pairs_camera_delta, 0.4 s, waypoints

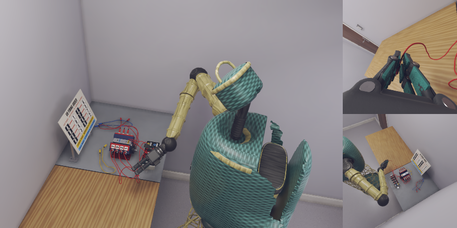R -192 308 1657, -78 60 -20, -7 24 97, 9. Base. Camera 1534, 8 -76 -65

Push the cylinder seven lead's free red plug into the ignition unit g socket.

position x=+42 y=-71 z=+67 rotation rx=+18.2 ry=-16.4 rz=+12.7 grip=-4 | base forward=+0 left=+0 turn_left=+0.0
